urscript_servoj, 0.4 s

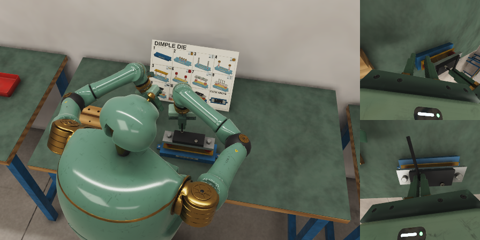R joints 76 7 -76 88 114 -124 -88, 442 21 162, 1 1 -100, 47 -88 -1, 5. L joints 54 40 -49 91 114 -100 -112, 497 173 134, 0 -50 -87, 0 -87 50, 24. Torso joints 391. Base. Camera -340 -391 1352, 54 29 -79, 48 -88 0
servoj([1.3271, 0.1220, -1.3249, 1.5332, 1.9887, -2.1678, -1.5294]) # right
rq_move(242) # right
servoj([0.9424, 0.7049, -0.8466, 1.5942, 1.9984, -1.7420, -1.9519]) # left
rq_move(200) # left
set_torso([0.391])
set_base([0.000, 0.000, 0.0000])

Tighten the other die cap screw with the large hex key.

servoj([1.4294, 0.1455, -1.4617, 1.5260, 2.0140, -2.0063, -0.7311]) # right
rq_move(255) # right
servoj([0.9431, 0.7041, -0.8464, 1.5916, 1.9993, -1.7428, -1.9528]) # left
set_base([0.000, 0.000, 0.0004])
